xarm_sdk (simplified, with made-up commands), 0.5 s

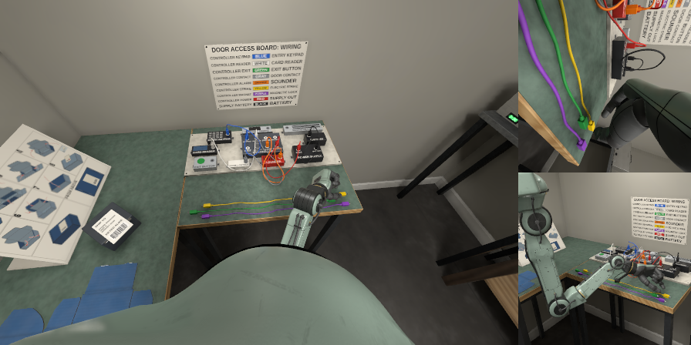R 582 -185 892, 24 -78 -58, 95 31 -2, 12, tips 19 34 148, 20 78 150, 8 52 90, -13 48 80. Base. Head 14 53. Camera 102 17 1568, 58 14 -80, 23 -97 0
arm.set_servo_cartesian([582.1, -185.1, 892.0, -177.8, 54.5, 109.8])
arm.set_gripper_position(89)
arm.move_thumb(19.4, 34.2, 148.2)
arm.move_index(20.4, 78.2, 149.9)
arm.move_middle(8.1, 52.4, 89.6)
arm.move_ring(-13.5, 48.1, 79.8)
base.move(0.0, 0.0, 0.0)
head.move(13.5, 53.0)

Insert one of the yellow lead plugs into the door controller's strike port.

arm.set_servo_cartesian([589.3, -206.3, 872.0, -176.9, 54.9, 110.6])
arm.set_gripper_position(50)
arm.move_thumb(19.4, 36.2, 148.1)
arm.move_index(20.5, 76.7, 150.0)
arm.move_middle(7.1, 52.4, 89.6)
arm.move_ring(-13.5, 49.1, 79.8)
head.move(13.4, 53.1)
